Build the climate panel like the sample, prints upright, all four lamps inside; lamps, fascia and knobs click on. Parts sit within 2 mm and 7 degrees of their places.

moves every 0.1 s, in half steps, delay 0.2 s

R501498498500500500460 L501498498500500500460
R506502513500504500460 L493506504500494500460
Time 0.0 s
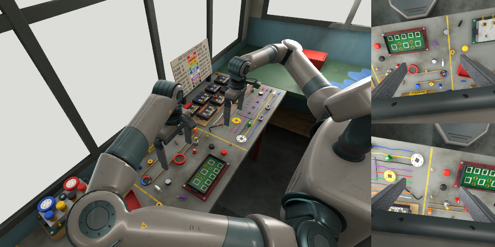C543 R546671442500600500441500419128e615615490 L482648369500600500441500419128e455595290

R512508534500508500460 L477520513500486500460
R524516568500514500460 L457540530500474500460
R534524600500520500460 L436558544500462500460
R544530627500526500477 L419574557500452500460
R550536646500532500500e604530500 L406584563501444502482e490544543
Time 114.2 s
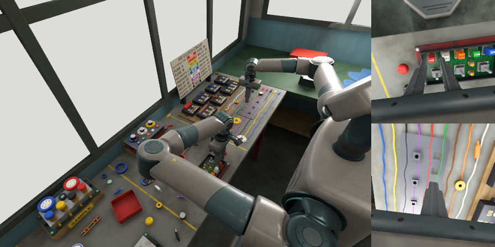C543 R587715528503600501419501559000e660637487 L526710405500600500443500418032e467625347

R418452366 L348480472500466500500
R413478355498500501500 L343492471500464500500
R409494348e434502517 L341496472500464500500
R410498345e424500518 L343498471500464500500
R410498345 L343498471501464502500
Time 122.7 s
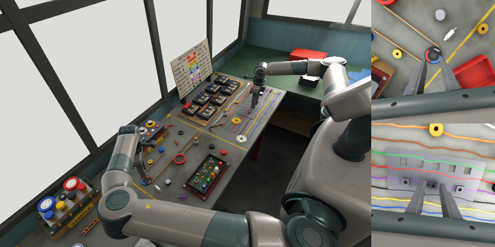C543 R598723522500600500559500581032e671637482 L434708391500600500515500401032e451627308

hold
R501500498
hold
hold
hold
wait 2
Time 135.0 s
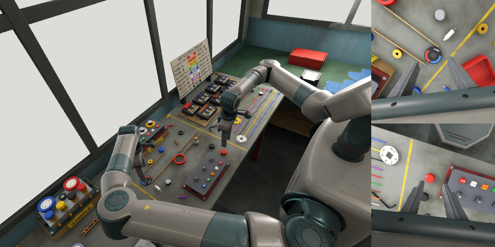C543 R539700429499600500454499411043e600637489 L434708391500600500515500401068e451627308

R601524595502488499500
R575536570502492499500
R549542544501494498500
R523534520
hold
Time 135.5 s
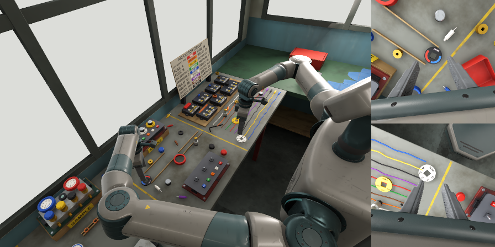C543 R562704451499600500462499407043e637637491 L435708391500600500515500401068e451627308

hold
hold
hold
hold
hold
R499498496 L499498496
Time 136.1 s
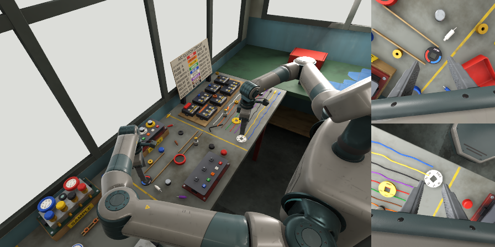C543 R564708454500600500464500407043e641638491 L435708391500600500515500401068e451627308

hold
hold
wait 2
R501500496500500500524
R501502496
R501514496
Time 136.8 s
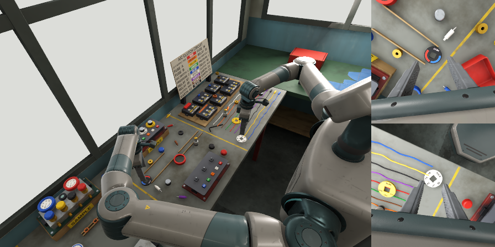C543 R564708453500600500464500407043e640639491 L434708391500600500515500401068e451627308

R501530498
R501550498
R501564498
R501566498
R501560498502500501500
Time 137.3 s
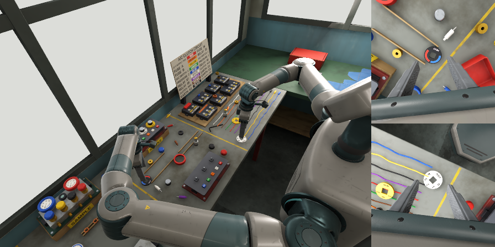C543 R564712453500600500464500407067e640640491 L434708391500600500515500401068e451627308

R501546498
R501532498
R499518498e494504500
R499510498
hold
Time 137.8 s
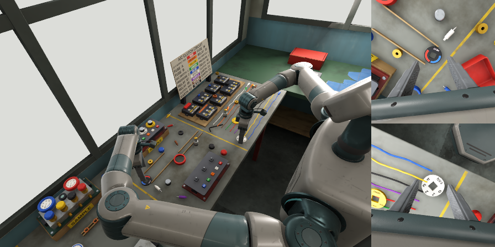C543 R564724453500600501464501407067e640646490 L434708391500600500515500401068e451627308

hold
hold
hold
L501480498
L501462498500502500500
L501456498500516500500
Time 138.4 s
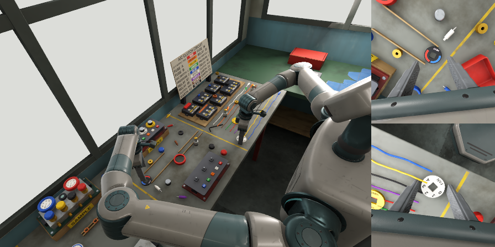C543 R564725453500600501464501407067e639646490 L434708391500600500515500401068e451627308

L501468496500534500500
L501494496500546500500
L499516496500548500500
L501530498500536500500
L501534498500524500500
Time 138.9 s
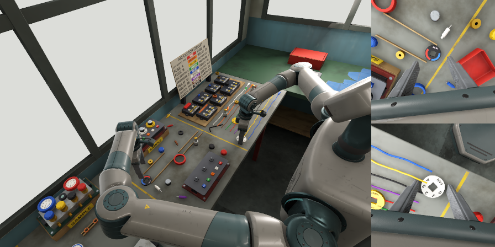C543 R564725453500600501464501407067e639646490 L434703391500600500501500400068e451624307

L501524498
hold
hold
L501500498
hold
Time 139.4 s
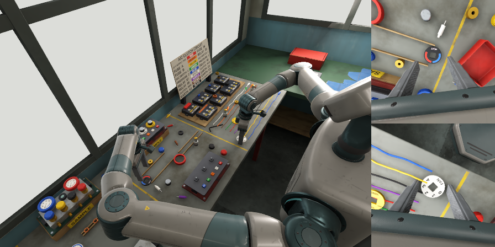C543 R564725453500600501464501407067e639646490 L434708390500600500484500401068e450628307

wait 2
L499514498500502500500
L499532498500504500500
L499554498500508500500
L498566499500508500500
L498568499502508499500
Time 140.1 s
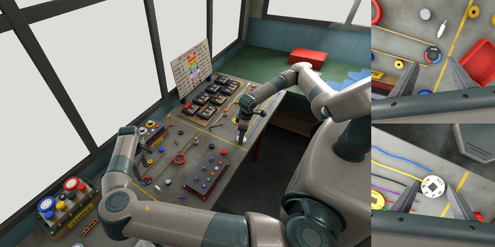C543 R564725453500600501464501407067e639646490 L434710391500600500483500401068e451629308

L498560499502508499500
L499546498
L502532499501504502500
L501520498
L502510499
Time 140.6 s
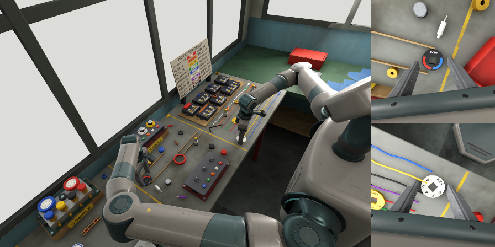C543 R564725453500600501464501407067e639646490 L433723391501600500478500403068e451636309

hold
hold
hold
L501498498500500500460
L501498498500500500460
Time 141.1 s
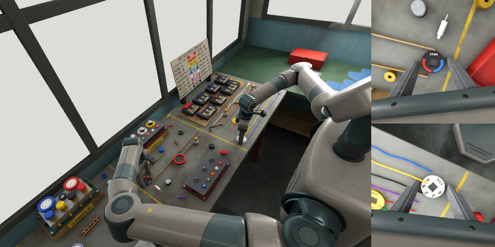C543 R564725453500600501464501407067e639646490 L434726391500600500477500403068e451638309

L501498498500500500460
L501498498500500500490
L501494498500500500490
L501474498500500500490e500486506
L501448498e499470502
L505412496502502499500e496450493
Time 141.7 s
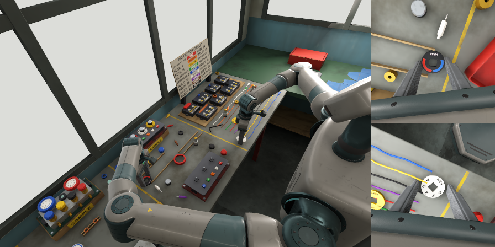C543 R564725453500600501464501407067e639646490 L434726391500600500477500403054e451637309

L517386495500506500500
L552380491500508500500
L592394487499510498500
L628428483499510498500
L653460480499510498500
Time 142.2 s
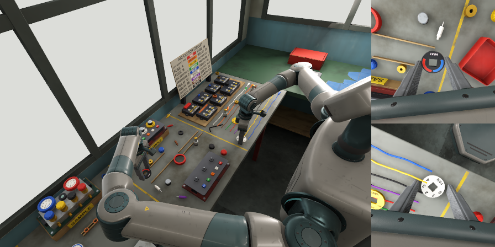C543 R564725453500600501464501407067e639645490 L438707390499600500474500403054e450628307

L665484480499510498500e501480498
L671496478499510498500
L671500478499510498500
L668506477499510498500
L654520479499510498500
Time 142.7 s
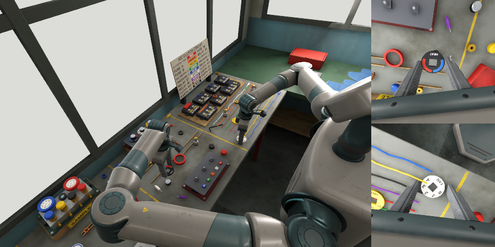C543 R564725453500600501464501407067e639646490 L468700387499600501467500406054e450621304

L632536482499508496500
L594548487499506496500e506528540
L558550491499504498500e505528532
L527536494
hold
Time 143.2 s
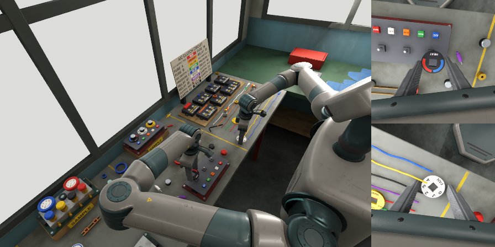C543 R564725453500600501464501407067e639646490 L495706384500600500462500408054e452622311

L503504497
L501500498
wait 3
L501508498
L501516496
L499522496
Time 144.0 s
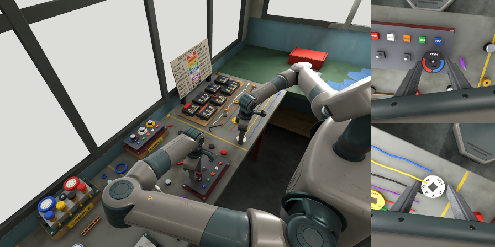C543 R564725453500600501464501407067e639645490 L497709384500600500461500408054e452625314

L499522498
L499520498
L501516498
L501512498
L501508498
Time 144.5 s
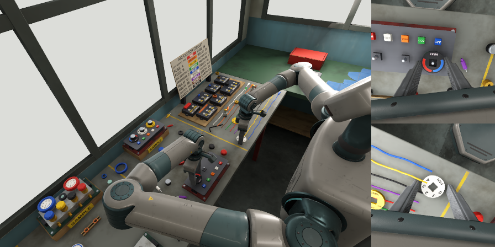C543 R564725453500600501464501407067e639645490 L497713384500600500461500408054e452627314

L501506498
L499506498
hold
hold
R501498498500500500460 L501502498500500500510
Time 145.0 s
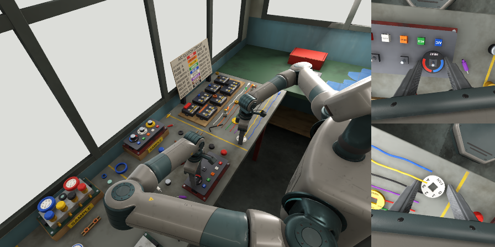C543 R564725453500600501464501407067e639645490 L497716384500600500461500408054e452629314

R499498498500500500460 L501502498500500500507
R499498498500500500460
R499498498500500500490
R501494498500500500490 L499494496
R501474498500500500490 L498476494
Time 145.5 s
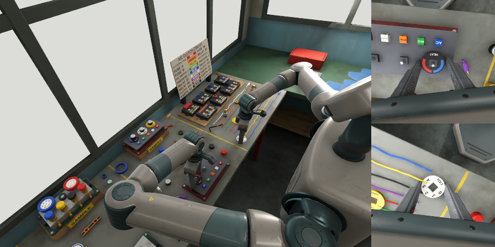C543 R564725453500600501464501407055e639645490 L497716384500600500461500408061e452629314

R501446496500498500500 L491454492
R496410493500492500500 L476430482
R489384484500486500500 L451418469
R461380459500482500500 L420428449
R433394428499480498500e384462509 L394448431e488468389
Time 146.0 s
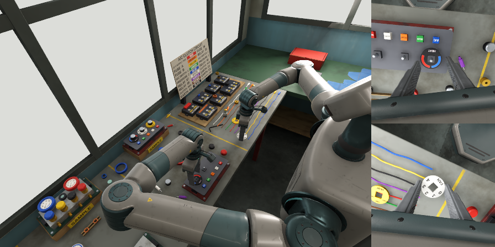C543 R564717453500600500466500406055e640643491 L495709383500600500461500408061e452626312

R404430401499478498500e334476503 L377474422
R387460386499478498500e307490489 L369488418
R379484380500478500500e300502474 L369496416
R378494378500478500500e305504462 L369496418
R379500375501478502500e309502446 L369498416
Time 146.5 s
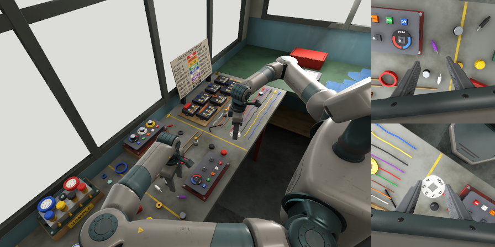C543 R548700438500600501479501402055e617636492 L473701369500600500461500408061e449620291

R379498375499478502500 L371498417
R378498376499478502500 L379498423
R381504379498478501500 L392498432
R392518390499480502500 L416498448
R409532406499482502500 L438498460
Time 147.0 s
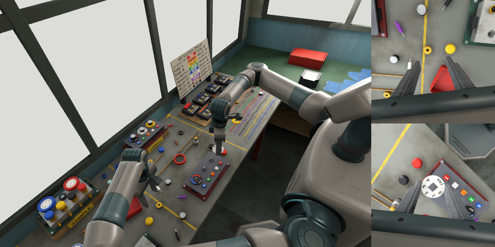C543 R523700413500600500495500400055e579636481 L447701353501600500461500408061e451622270

R437544435499488502500 L464498477
R464548463499492502500
R485536484
R496522495
hold
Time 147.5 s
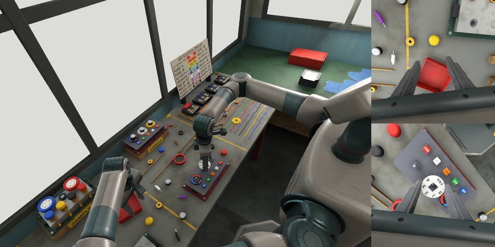C543 R508707397500600500505500400055e558641467 L436701347500600500461500408061e452623263

hold
hold
hold
hold
hold
R505498503 L505496503
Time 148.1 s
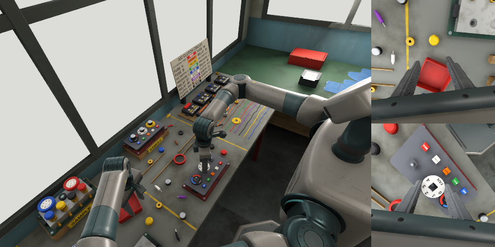C543 R507709397500600500505500400055e557643466 L436701347500600500461500408061e452623263

hold
R505498503 L505496503
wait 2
R502498501 L502498501
hold
R502502501
R502510501502498501500
R502518501
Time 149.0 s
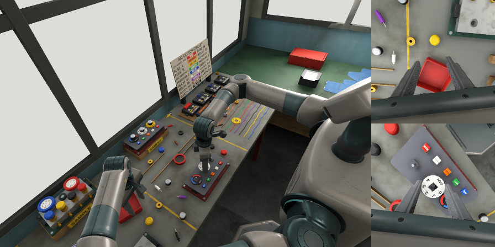C543 R507709397500600500505500400055e557643466 L436701347500600500461500408061e452623264

R502522499
R504522499
R504518499
R502514501
R502510501
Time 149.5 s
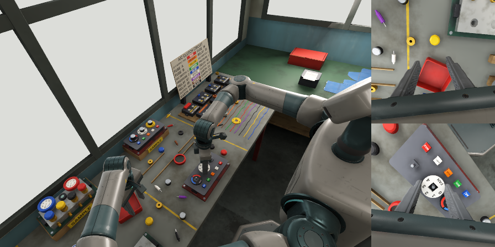C543 R507712397500600501506501400055e557645466 L436701347500600500461500408061e452623264

R502508501
R502510501
R502508501
hold
hold
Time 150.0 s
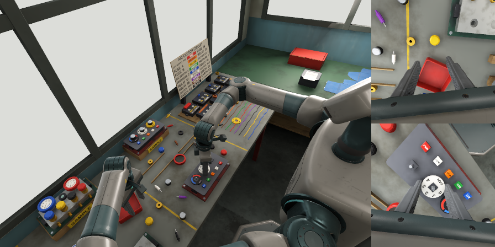C543 R507715397499600501506501400055e558647466 L436701347500600500461500408061e452623264

R504500501502500499510 L504498501500500500480
R504500501502500499507
hold
R502498499
R502496499
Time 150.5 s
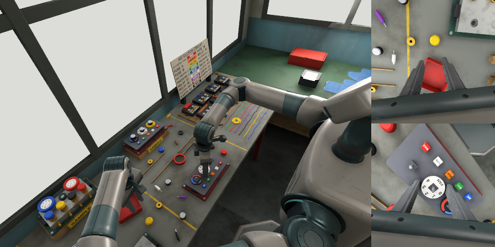C543 R507716398500600501506501400062e557647466 L436701347500600500461500408041e452623264

R502478501500502500500 L513496515500504500500
R506454507498504501500 L524496532500508500500e493494533
R519428528498518501500 L543496560500514500500e489494555
R534416552500532500500 L557498581500518500500e487494577
R555428586500548500500 L569498600500522500500e487494598
R568450611500556500500 L577498611500526500500
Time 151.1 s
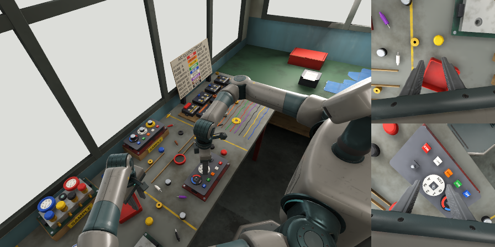C543 R508710398500600501503501400062e558643467 L439701351500600500458500409041e451622268

R581474630500560500500 L580500616501526502500
R585488638500560500500 L581502618501526502500
R587494639500560500500 L576514607500524500500
R587496637500560500500 L565524593500522500500
R585498638500562500500e654494548 L547536565502516499500e506518577
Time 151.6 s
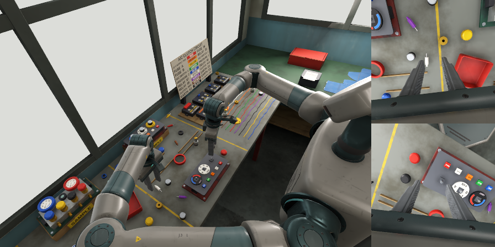C543 R521701420500600501467501406062e579638481 L453701373500600500443500418041e449621288

R585500638499562498500e656492539 L529538541502510499500
R585498638499562498500e650488528 L513530517502506499500
R585498638500560500500
R584498636500560500500
R584498636500560500500 L501500498
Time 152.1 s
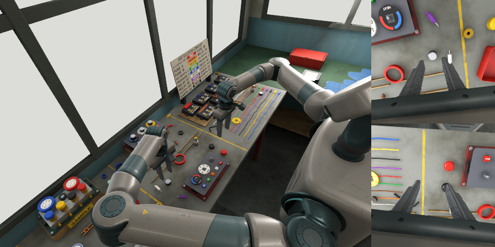C543 R537701448500600500431500428062e611636491 L462707386500600500435500424041e450624303

R585500638502562499500
R584502636502560499500
R577512625502558499500
R568522609502550499500
R549534579502538499500e550500492
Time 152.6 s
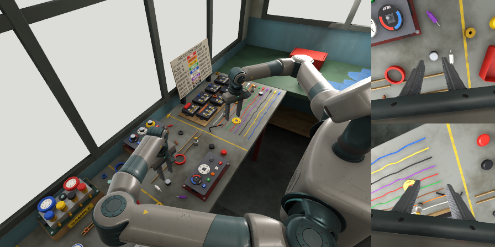C543 R554701476500600500407499463062e638636491 L463708387500600500434500425041e450625303

R531540549502524499500e525506495
R516532525e508506498
R507518508502506499500e502508499
Re498502501
hold
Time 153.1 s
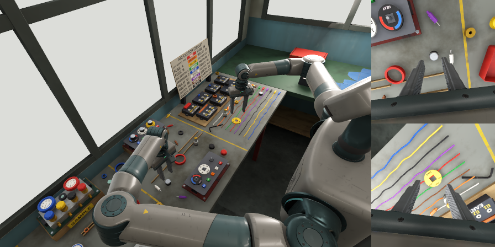C543 R564707492500600500401500488062e649636489 L462708387500600500434500425041e450625303

R501498496500500500500
hold
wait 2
R498496494 L498498494
hold
R498496494
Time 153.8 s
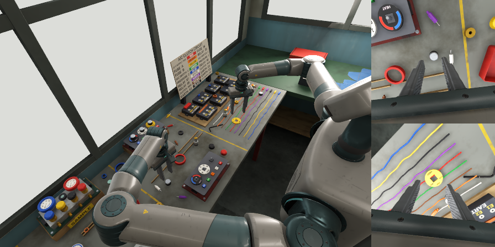C543 R564708493500600500401500489062e650637489 L462708387500600500434500425041e450625303

hold
R499498496
hold
hold
R499514498500500500506 L501514496500496500500
R499530498 L501530496500494500500
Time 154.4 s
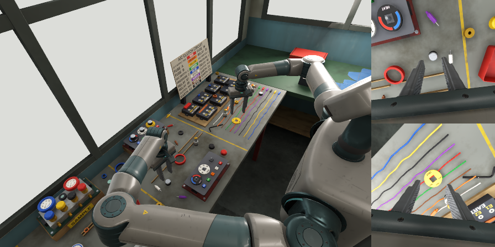C543 R564708492500600500401500489062e649637489 L462708386500600500434500425041e450625303

R500552500500502500500 L503552495500490500500
R498564501 L501566498500490500500
R500566500 L503568497500490500500
R500560500500502500500 L501560498500490500500
R500546500 L501546496
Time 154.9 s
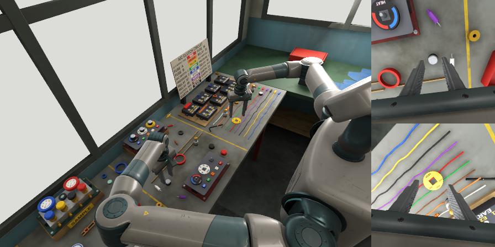C543 R564717493500600500401500490068e649639489 L462716386500600500438500422041e450629304

R499532498 L501532498
R501518498 L501520498
R501510498 L501510498
hold
hold
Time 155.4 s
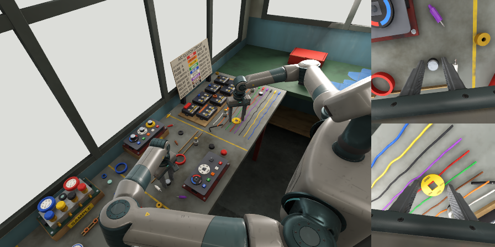C543 R563725493500600499400500491068e647642489 L462725386500600500441500419041e450634305

L501500498
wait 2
L501498498501500502460
L501498498501500502460
L501498498500500500460
hold
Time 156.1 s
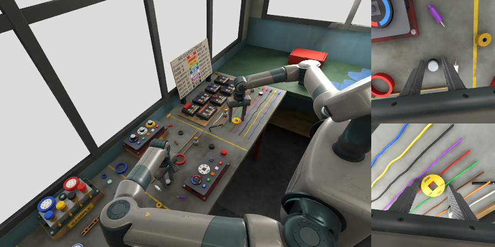C543 R564726493500600500400500491068e647643489 L463725386500600500441500419040e450635305

L499486498
L499464496
L503430497
L507398496
L530382495
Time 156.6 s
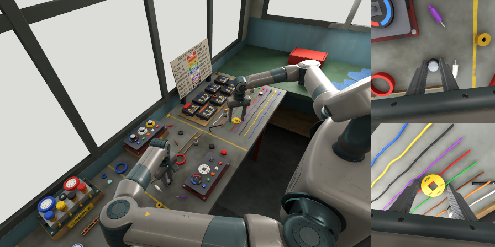C543 R563726493500600500400500491068e647643489 L463724386500600500441500419027e450634305

L566384491e503434503
L607410487500500500500e506440515
L638444486
L645482484
L638512486
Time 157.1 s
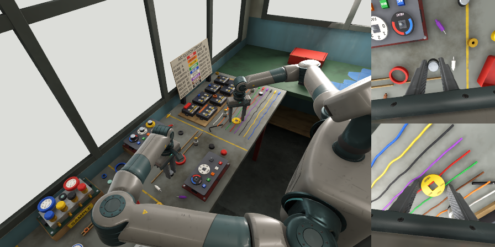C543 R563725493500600500400500491068e647642489 L471703385500600500441500419027e450622303

L611534488
L576546490
L542540494
L519526494
hold
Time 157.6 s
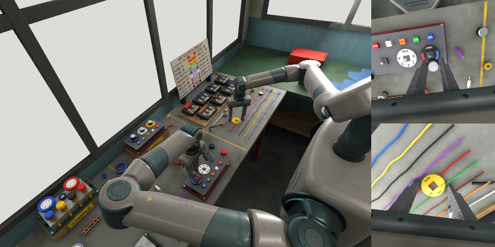C543 R564726493500600500400500491068e647643489 L496705383499600500441499419027e452622312

L501502498
hold
hold
hold
L499504498
L501510496
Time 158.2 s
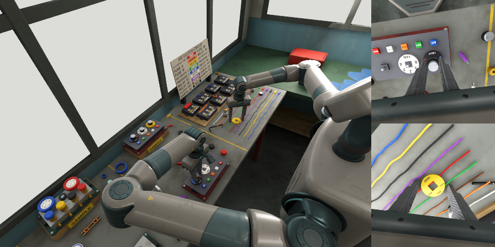C543 R564725493500600500400500491068e647643489 L498708383500600500441500419027e452624313

L501514496
L501514496
L499514498
L499516498
L501520498
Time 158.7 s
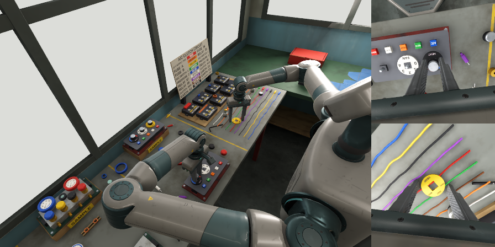C543 R564726493500600500400500491068e647643489 L498710383500600500441500419027e452626313

L501524498
L501524498e502514506
Re496496501 L501522498e501510504
L501528498
L501530496
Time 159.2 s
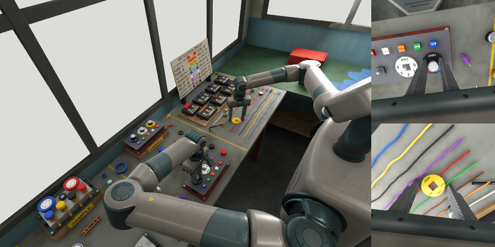C543 R564725493500600500400500491068e647643489 L498713383500600500441500419027e452628314

L501532496
L501530496
L501520496
L501508496
L501498496
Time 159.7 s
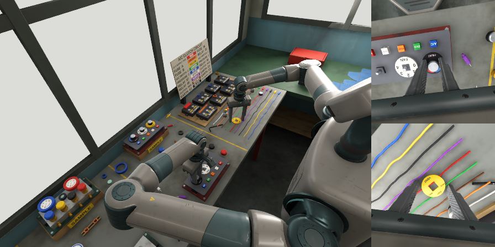C543 R564725493500600500400500491068e647642489 L498714383499600501441500419027e452628314

L501490496
L501488496
hold
hold
hold
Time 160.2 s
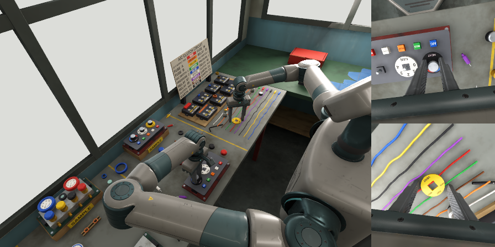C543 R563726493500600500400500491068e647642489 L498713383500600500441500419027e452627314

hold
R501498496502500501460 L501492498499500498515
R501498496501500502460
R501498498500500500460
R499498498500500500490
R499486498500500500490 L501490496
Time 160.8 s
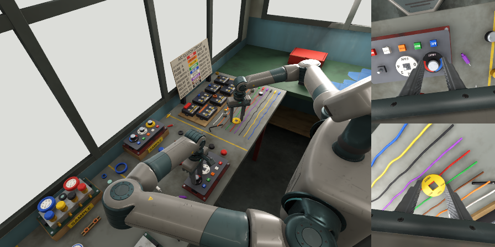C543 R564725493500600500400500491055e648642489 L498712383500600500441500419042e452627313

R499462498500500500490 L500470492500502500500
R498428494 L491450476500510500500
R497392488 L479436450500524500500
R483378465 L465442418500540500500
R463384432 L453456391501552502500e486472377
